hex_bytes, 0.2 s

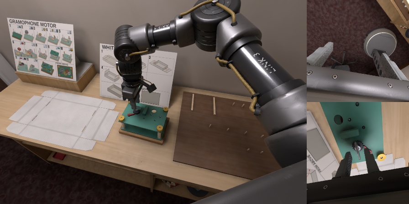R -78 491 428, -1 100 0, -29 0 -96, 30. L -510 338 23, 0 100 0, 96 0 29, 110. Base. Head -17 48. Camera 649, 0 75 67, 100 0 0

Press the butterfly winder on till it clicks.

8B8888675800800800BA8800800800800800800000800800800800800
